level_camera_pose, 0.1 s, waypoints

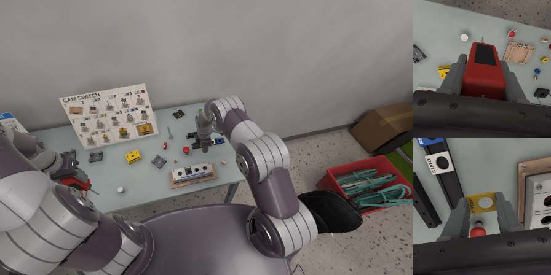R -10 812 499, 0 100 2, 23 2 -97, 41. L -467 618 238, 0 100 1, -96 0 -26, 46. Base. Camera 891, 0 82 57, 100 0 0
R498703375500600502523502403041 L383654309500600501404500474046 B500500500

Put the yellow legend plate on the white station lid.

R498702348500600500523500403031 L383654309500600501403500475036 B500499500
